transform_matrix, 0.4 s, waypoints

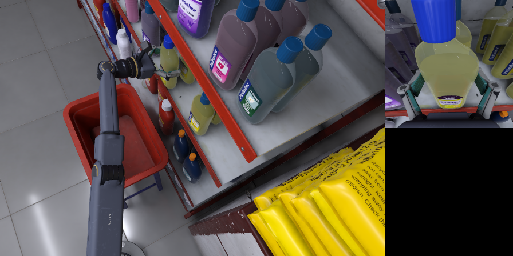R 589 540 113, 97 -2 -26, -2 -100 0, 92. Camera 308 65 847, 28 29 -92, 87 -48 12
matrix: 0.258 -0.024 0.966 0.589 -0.010 -1.000 -0.022 0.540 0.966 -0.004 -0.258 0.113; gripper: 0.092

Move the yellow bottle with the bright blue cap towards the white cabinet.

matrix: 0.258 -0.024 0.966 0.589 -0.010 -1.000 -0.022 0.539 0.966 -0.004 -0.259 0.108; gripper: 0.074
